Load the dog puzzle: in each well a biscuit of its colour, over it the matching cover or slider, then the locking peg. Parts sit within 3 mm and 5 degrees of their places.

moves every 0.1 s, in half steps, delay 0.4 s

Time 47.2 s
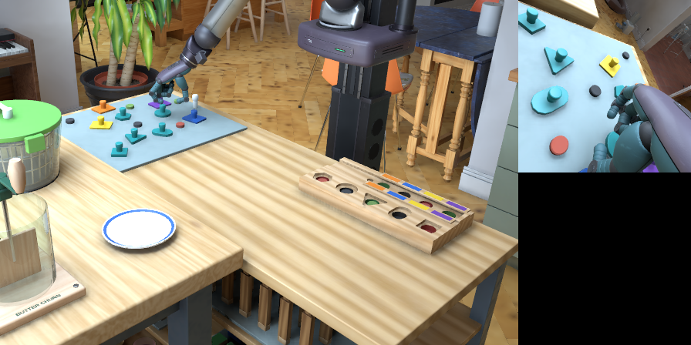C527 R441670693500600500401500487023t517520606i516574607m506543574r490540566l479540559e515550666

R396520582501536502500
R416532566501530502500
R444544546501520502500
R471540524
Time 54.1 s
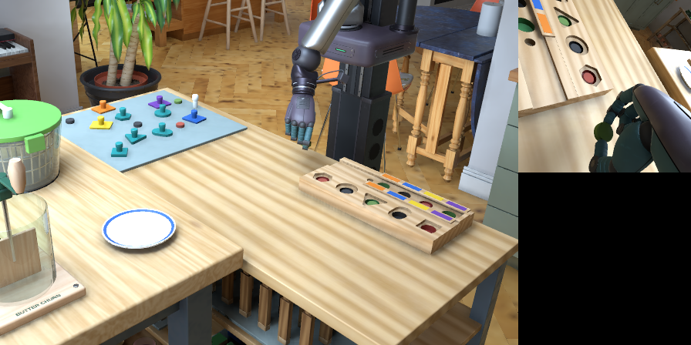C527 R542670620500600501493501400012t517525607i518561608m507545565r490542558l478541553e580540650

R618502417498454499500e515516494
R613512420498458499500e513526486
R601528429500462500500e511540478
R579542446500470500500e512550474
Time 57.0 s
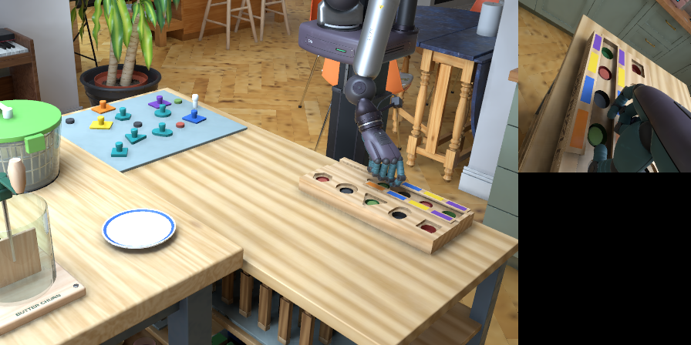C527 R586676588500600500549500413024t516520606i516574608m507544574r490539564l479540558e588546648

R371498576500546500500e472496497
R369498576500546500500e467500494
R369500576500548500500e463504491
R370500578500548500500e456508489
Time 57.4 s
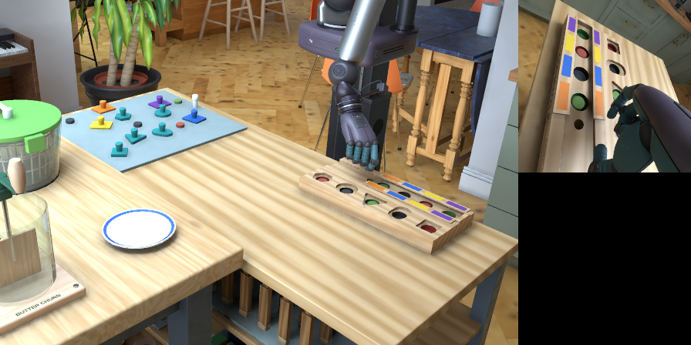C527 R570670597500600500530500405023t516520606i516574608m507544574r490540565l479539560e586540652

R370498578500548500500e452508490
R370498578501546502500
R371498576501546502500
R371498576501546502500
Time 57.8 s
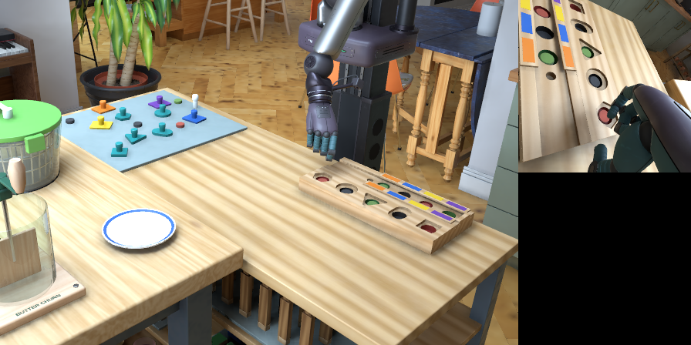C527 R549670609500600500505500400023t516520606i516574608m507544574r490540566l479539560e580540651

R371500576500546500500e430512494
R369498576500546500500e429514496
R371500576500548500500e427516499
R369498576500548500500e424514504
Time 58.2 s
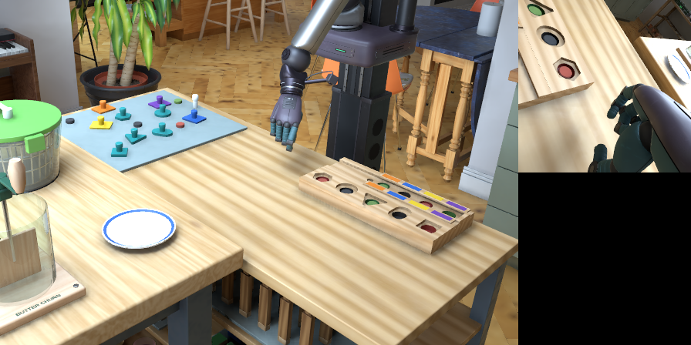C527 R528670621500600500478500402023t516520606i516574608m507544574r490540566l479539560e572541649

R371498576500548500500
R369498576501546502500
R370498578501546502500
R369498576501546502500e418514520
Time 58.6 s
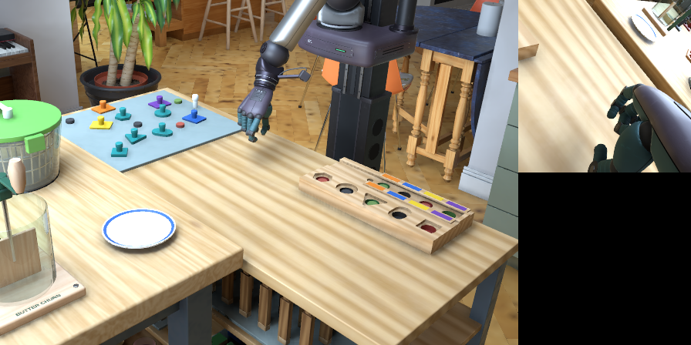C527 R507670633500600500453500412023t516520606i516574608m507544574r490540566l479539560e560543649

R372498578500546500500e419514524
R371498576500546500500
R371498576500548500500
R369498576501548502500
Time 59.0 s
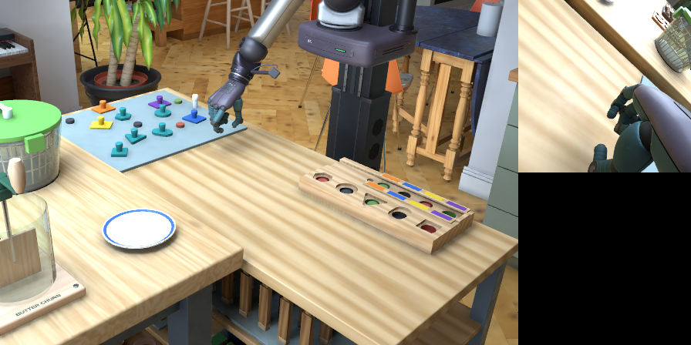C527 R486670645500600500432500427023t516520606i516574608m507544574r490540566l479539560e546544651

R371500576501548502500e419512544
R371500576501546502500e418512551
R371500576501546502500e415512562
R371500576500546500500e411508578
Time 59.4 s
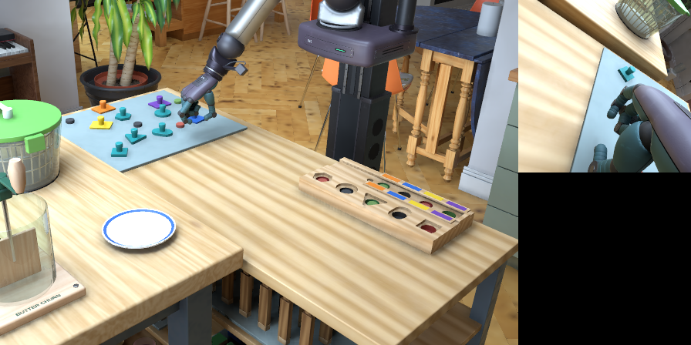C527 R464670657501600500415500447023t516520606i516574608m507544574r490540566l479539560e532546656

R375508575500546500500e409516584
R384520570501542502500e411526586
R407536556501534502500e426542565
R439548537501522502500e449554532
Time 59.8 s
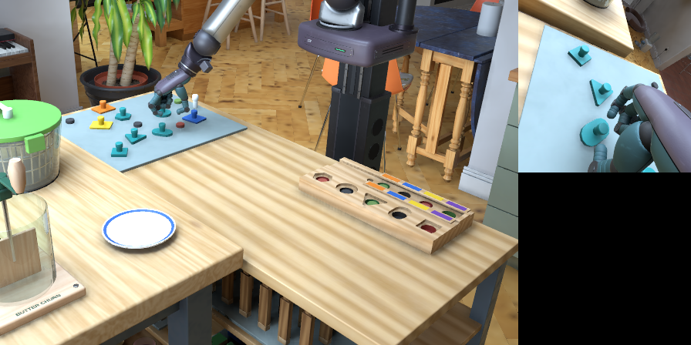C527 R443670669500600500404500471023t516520606i516574608m507544574r490540566l479539560e519548664

R470544518
R489528505
hold
R502502499
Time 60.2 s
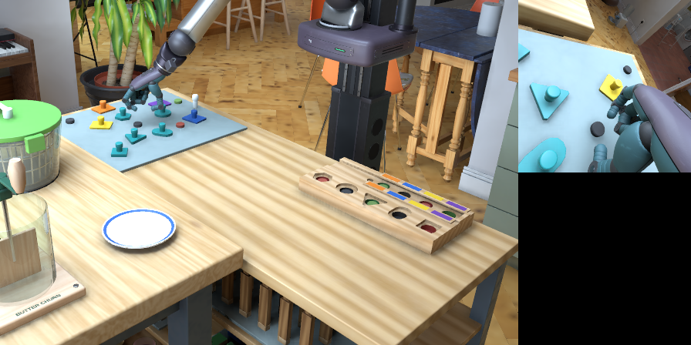C527 R424673680500600500400500495023t516520606i516574608m507544574r490540566l479539560e504551678

hold
hold
R502516501498502501500t501504500i501495500
R502532501498504501500
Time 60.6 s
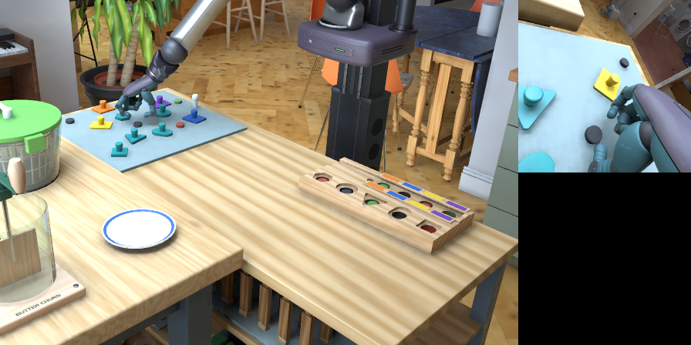C527 R420679683500600501400500500023t516520606i516574608m507544574r490540566l479539560e500557679

R504542501t501505500i501495500
R504538499i500495500
R502524499t500502500i500495500
Rt500502500i500495500
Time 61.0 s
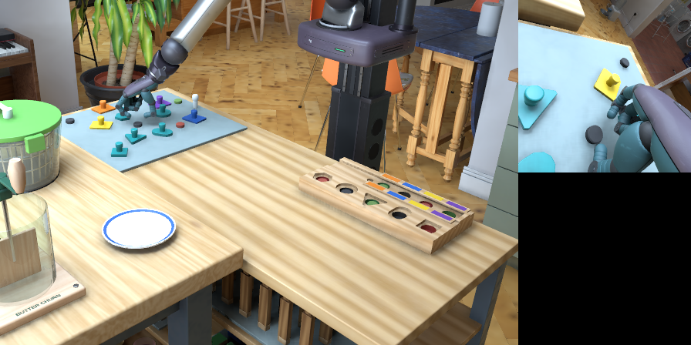C527 R420679682500600500400500500022t516521606i517573608m507544574r490540566l479539560e501558678

Rt500502500i500495500
Rt500499500i500500501
Rt500501499i500499499l500500499
Rt500503499i500497499m500500497r500500497l500500497
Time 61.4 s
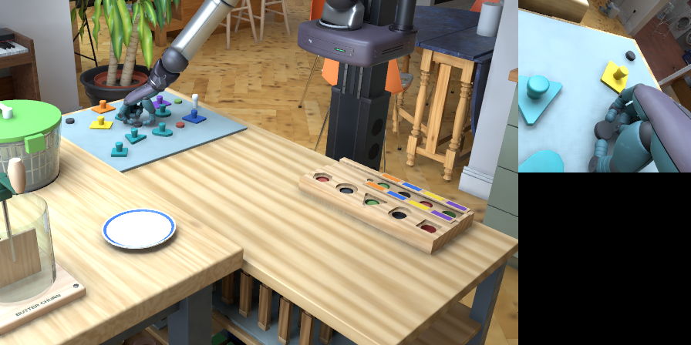C527 R420686682500600500400500501014t517526606i517566608m507544574r490540566l479539560e501564675

hold
Rt500503499m500500497
Rt501503499i501496499m500500497r500500497l501501497
Rm500500497
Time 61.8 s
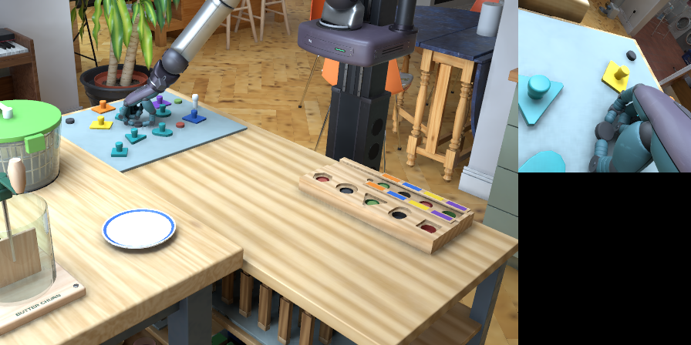C527 R420686682500600500400500502013t517525606i518564608m507544574r490540566l479539560e501564674

R502488501t500502499m500500497r500500497
R502466501m500500497r500500497l500500498
R513440494500496500500
R535416484500488500500i500495498m500501498r499501498l500501498
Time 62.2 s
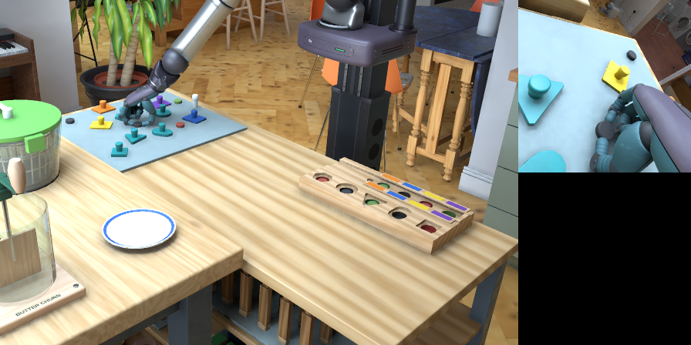C527 R420686682500600500400500502011t517528606i518564607m507544570r491540562l479539556e501565674

R563418465500478500500e556420477
R592434449500468500500e577440446
R613462435500462500500e589466424
R624480430500458500500m500500499r500502499e592484419
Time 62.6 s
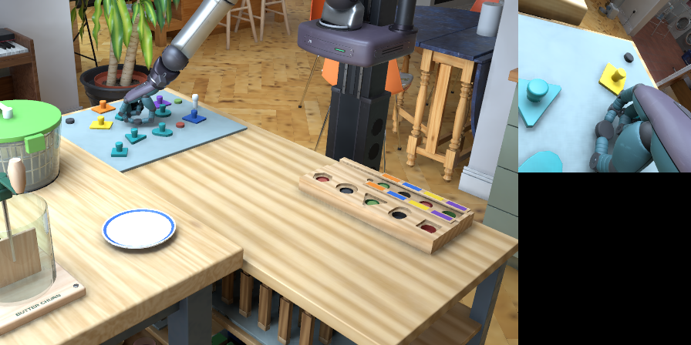C527 R420682682500600500400500501010t518528606i518564608m507544566r491540559l479540553e501560676

R625492427500456500500e590492426
R626496429499454498500e586494436
R626500429499454498500e584496444
R626500429499456498500
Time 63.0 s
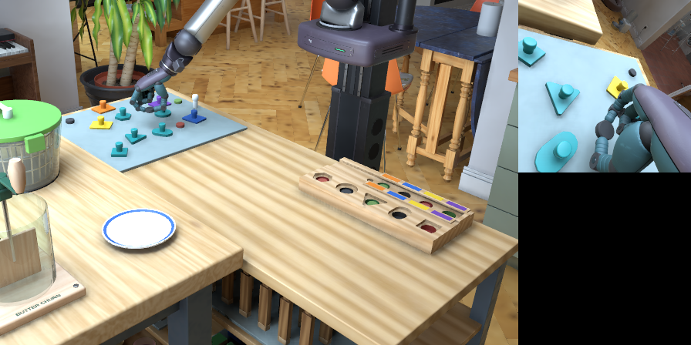C527 R433671675500600500401500486011t518528606i518564608m507545565r490541558l479541552e512550669

R628500429500456500500
R626500429500456500500
R628500429500456500500e583492470
R625500427499454498500e584492473
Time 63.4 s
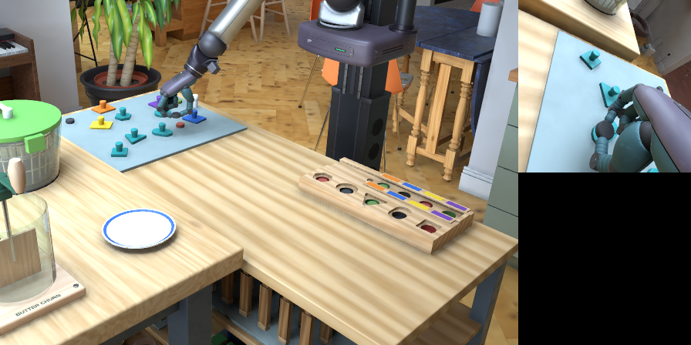C527 R453670663500600500408500462011t518528606i518564608m507545564r490543557l479541552e527548657

R625498427498456499500e584490480
R625498427498454499500e581490485
R626498429499456498500e580490489
R626500429500456500500e579488493
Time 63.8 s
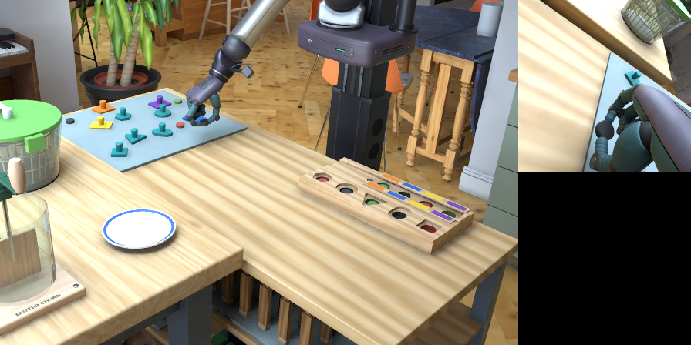C527 R474670651500600500420500440011t518528606i518564608m507545564r490543557l479541552e541547651

R626500429500456500500e576488496
R626500429500456500500e573488501
R626498429499454498500e571488504
R626498429499454498500
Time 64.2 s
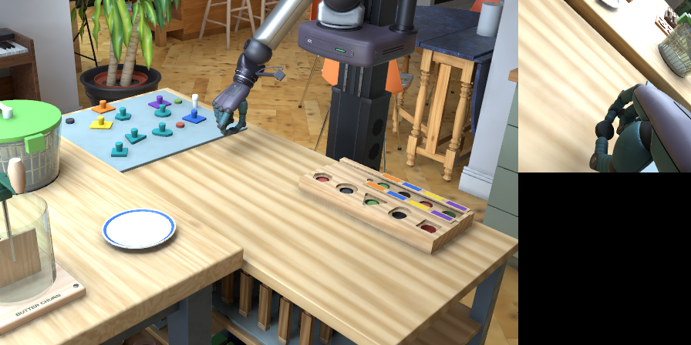C527 R494670638500600500438500422011t518528606i518564608m507545564r490543557l479541552e555546648

R626498429499454498500
R626498429500456500500
R625498427498456501500e556492510
R626498429498456501500e554496508
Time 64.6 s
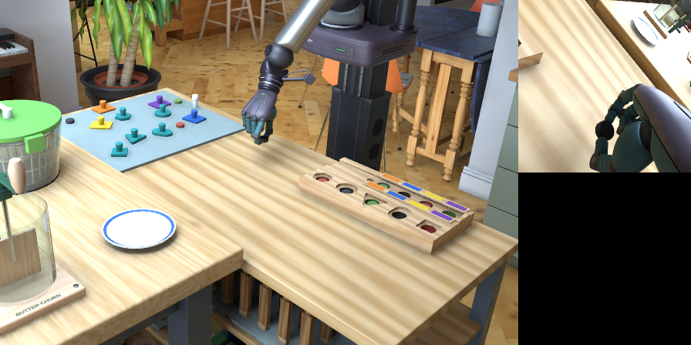C527 R515670626500600500459500409011t518528606i518564608m507545564r490543557l479541552e568543648

R626500429499456498500e548498508
R626500429499456498500e539498508
R625498427499456498500e533500508
R625498427500456500500e528502505
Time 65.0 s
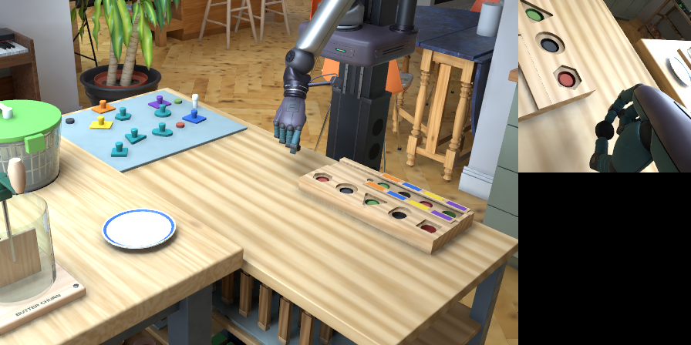C527 R535670614500600500483500401011t518528606i518564608m507545564r490543557l479541552e578541649

R626496429500454500500e523504502
R626498429500454500500
R626500429498454501500
R626502429498456499500
